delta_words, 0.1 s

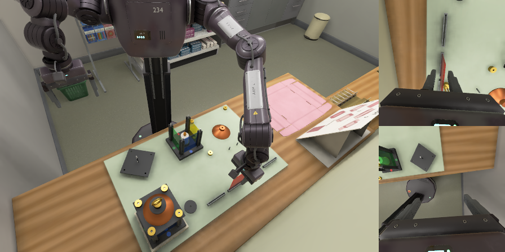R -349 475 484, 0 100 0, -86 0 -51, 110. L 243 722 323, 0 100 0, -54 0 84, 30. Base. Camera 818, 4 78 62, 100 -6 0

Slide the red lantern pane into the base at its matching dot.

R right 0 L right 0 close 30 B500500500
